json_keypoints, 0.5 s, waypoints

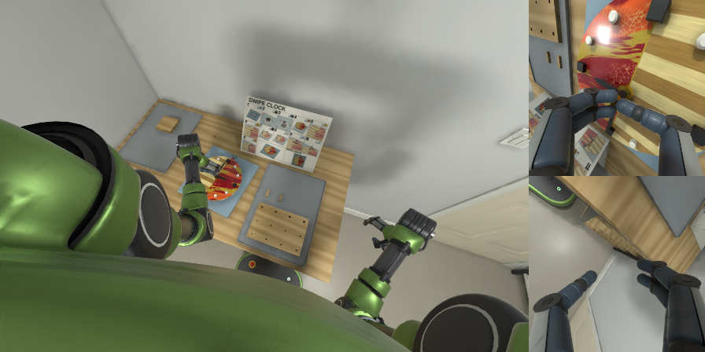R 403 -328 978, 31 28 -91, 67 61 42, 56, tips 0 -37 145, 12 36 147, -12 36 147. L 445 406 932, 5 -52 -85, -7 85 -52, 0, tips 0 8 129, 12 -8 131, -12 -8 131. Base. Camera 94 23 1802, 43 16 -89, 34 -94 0
{"right": {"points": [365.5, -361.9, 1086.5, 377.8, -351.2, 961.7, 428.3, -304.7, 993.7], "thumb": [0.0, -36.8, 144.9], "index": [11.5, 36.0, 146.7], "middle": [-11.5, 36.0, 146.6]}, "left": {"points": [439.7, 467.9, 1034.5, 444.3, 414.3, 926.7, 445.8, 397.3, 937.1], "thumb": [0.0, 7.7, 128.7], "index": [11.5, -7.8, 130.6], "middle": [-11.5, -8.3, 131.4]}, "base": [0.0, 0.0, 0.000]}

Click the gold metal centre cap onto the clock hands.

{"right": {"points": [364.6, -362.6, 1086.5, 376.9, -351.8, 961.7, 427.5, -305.3, 993.8], "thumb": [0.0, -36.9, 144.9], "index": [11.5, 36.4, 146.7]}, "left": {"points": [439.3, 467.8, 1037.7, 444.1, 414.2, 929.9, 445.6, 397.2, 940.3], "thumb": [0.0, 4.4, 127.6], "index": [11.5, -5.3, 129.4], "middle": [-11.5, -5.4, 129.4]}, "base": [0.0, -0.1, 0.000]}
